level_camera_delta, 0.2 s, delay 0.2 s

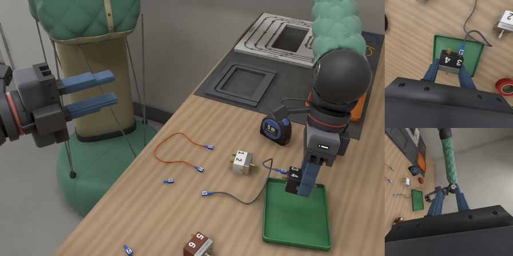R -130 339 510, 87 1 49, 1 -100 -1, 30. L 208 544 510, -15 97 -19, 25 22 94, 44. Camera 643, 0 63 77, 100 0 0

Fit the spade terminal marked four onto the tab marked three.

R500501499 L513555504521489486490
